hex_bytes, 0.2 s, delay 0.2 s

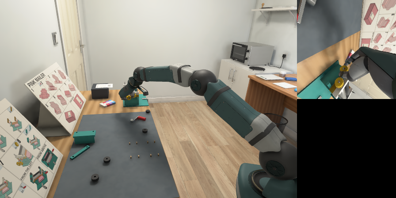R -113 450 1067, 12 67 74, -94 31 -13, 12, tips 16 28 124, 15 65 125, 7 45 64. Base. Camera 527, 0 39 92, 100 -1 0

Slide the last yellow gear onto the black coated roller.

800800800800800800FFF8008008008008008008008008007FA800800
